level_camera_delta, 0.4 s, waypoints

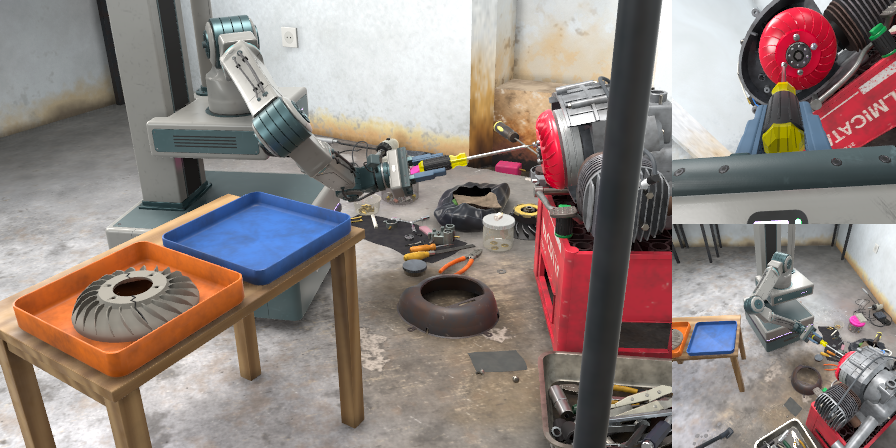R 211 587 1589, 97 -20 -11, 3 61 -80, 31. Base. Camera 952, -2 42 91, 100 6 0

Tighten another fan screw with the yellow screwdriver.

R504497500501500501490 B500500500
